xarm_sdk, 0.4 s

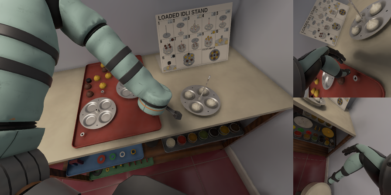R 303 -409 72, -7 7 -100, 100 -2 -7, 81, tips 13 -10 103, 18 89 104, 3 90 105. L 458 118 78, 1 15 -99, -100 -4 -2, 27, tips 13 -19 104, 20 -59 105, 6 -59 105. Base. Head 22 41. Camera 178 30 506, 54 28 -79, 36 -93 -8
right.set_servo_cartesian([303.3, -408.9, 72.2, -176.0, -3.7, 88.7])
right.set_gripper_position(850)
right.move_thumb(12.6, -10.3, 103.3)
right.move_index(17.8, 89.0, 104.3)
right.move_middle(3.4, 89.6, 105.3)
left.set_servo_cartesian([457.7, 117.8, 77.9, -178.9, 8.4, -87.3])
left.set_gripper_position(289)
left.move_thumb(12.8, -19.5, 104.1)
left.move_index(19.6, -59.4, 105.1)
left.move_middle(5.6, -59.5, 104.9)
base.move(0.0, 0.0, 0.0)
head.move(21.8, 41.2)

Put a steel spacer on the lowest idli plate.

right.set_servo_cartesian([303.2, -408.8, 72.3, -176.0, -3.7, 88.7])
left.set_servo_cartesian([465.5, 194.1, 71.0, -179.2, 6.7, -65.8])
left.set_gripper_position(299)
left.move_thumb(12.9, -18.6, 104.0)
left.move_index(19.6, -59.5, 105.0)
left.move_middle(5.6, -59.9, 104.8)
base.move(0.0, -0.1, 0.0)
